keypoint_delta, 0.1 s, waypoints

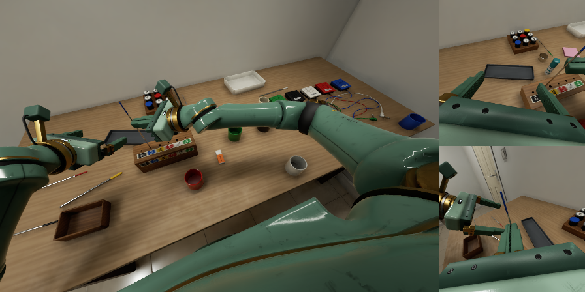R -235 306 294, -96 25 13, 14 0 99, 1. L -343 333 262, -7 59 81, 98 19 -6, 110. Base. Camera 1311, 0 82 57, 100 0 0

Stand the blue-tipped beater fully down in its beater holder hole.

R500501500501502504499502496 L501500500499499502499499500 B500500500
